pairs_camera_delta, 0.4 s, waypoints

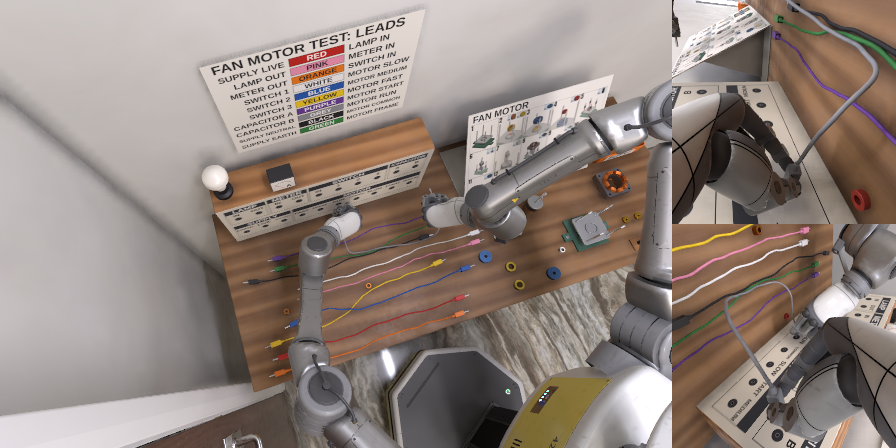R 252 -63 1072, -2 -52 86, -90 39 22, 1, tips 17 38 134, 17 62 135, 7 49 67, -11 46 60. L 14 -36 1201, -21 -45 87, -96 28 -8, 0, tips 17 -39 134, 20 -62 135, 7 -49 67, -11 -47 60. Base. Camera 1187, -1 -33 -94

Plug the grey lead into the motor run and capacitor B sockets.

R: position x=+0 y=+0 z=+0 grip=-1 thumb thumb_x=+1 thumb_y=+13 thumb_z=-4 index index_x=+2 index_y=-13 index_z=-5 middle middle_x=+0 middle_y=+0 middle_z=+0 ring ring_x=+0 ring_y=-1 ring_z=+1 | L: position x=-1 y=-3 z=+1 grip=-1 thumb thumb_x=+3 thumb_y=-28 thumb_z=-12 index index_x=+3 index_y=+27 index_z=-13 middle middle_x=+0 middle_y=+0 middle_z=+0 ring ring_x=+0 ring_y=+0 ring_z=+0 | base forward=+0 left=+0 turn_left=+0.0
